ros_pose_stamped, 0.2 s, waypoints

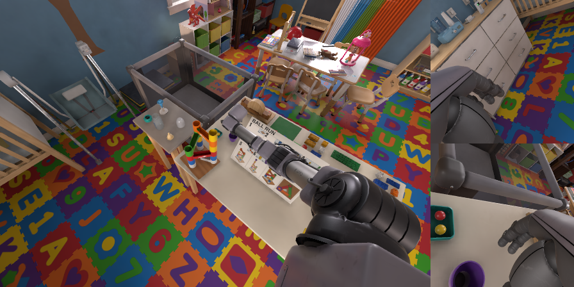R 453 -640 128, -21 2 -98, 63 -76 -15, 78, tips 15 1 125, 25 93 125, 5 93 125, -11 40 66, -27 38 59. L 301 363 162, 8 0 -100, -71 -70 -6, 96, tips 15 12 123, 26 -105 124, 5 -106 125, -16 -106 122, -40 -102 103. Base. Head -56 58. Camera 199 -57 924, 30 -44 -84, -83 -56 0
right_pose: {position: {x: 0.4532, y: -0.6402, z: 0.1279}, orientation: {x: -0.934, y: -0.341, z: 0.096, w: 0.044}}
right_gripper: {position: 0.0776}
right_thumb: {thumb_x: 0.0149, thumb_y: 0.0006, thumb_z: 0.1246}
right_index: {index_x: 0.0247, index_y: 0.0931, index_z: 0.1255}
right_middle: {middle_x: 0.0050, middle_y: 0.0932, middle_z: 0.1254}
right_ring: {ring_x: -0.0113, ring_y: 0.0401, ring_z: 0.0662}
right_little: {little_x: -0.0271, little_y: 0.0377, little_z: 0.0593}
left_pose: {position: {x: 0.3009, y: 0.3629, z: 0.1619}, orientation: {x: -0.921, y: 0.388, z: -0.039, w: 0.016}}
left_gripper: {position: 0.0960}
left_thumb: {thumb_x: 0.0150, thumb_y: 0.0120, thumb_z: 0.1231}
left_index: {index_x: 0.0259, index_y: -0.1054, index_z: 0.1244}
left_middle: {middle_x: 0.0050, middle_y: -0.1062, middle_z: 0.1253}
left_ring: {ring_x: -0.0161, ring_y: -0.1063, ring_z: 0.1217}
left_little: {little_x: -0.0397, little_y: -0.1020, little_z: 0.1032}
base: {forward: 0.0000, left: 0.0000, turn_left: 0.000}
head: {pan: -0.972, tilt: 1.004}

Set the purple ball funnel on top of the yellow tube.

right_pose: {position: {x: 0.4508, y: -0.6317, z: 0.0948}, orientation: {x: -0.938, y: -0.327, z: 0.100, w: 0.047}}
right_gripper: {position: 0.0784}
right_thumb: {thumb_x: 0.0148, thumb_y: 0.0007, thumb_z: 0.1246}
right_index: {index_x: 0.0249, index_y: 0.0935, index_z: 0.1254}
right_middle: {middle_x: 0.0050, middle_y: 0.0934, middle_z: 0.1254}
right_ring: {ring_x: -0.0114, ring_y: 0.0403, ring_z: 0.0655}
right_little: {little_x: -0.0272, little_y: 0.0379, little_z: 0.0590}
left_pose: {position: {x: 0.3011, y: 0.3628, z: 0.1625}, orientation: {x: -0.921, y: 0.388, z: -0.039, w: 0.015}}
base: {forward: 0.0001, left: 0.0003, turn_left: 0.000}
head: {pan: -0.961, tilt: 1.006}
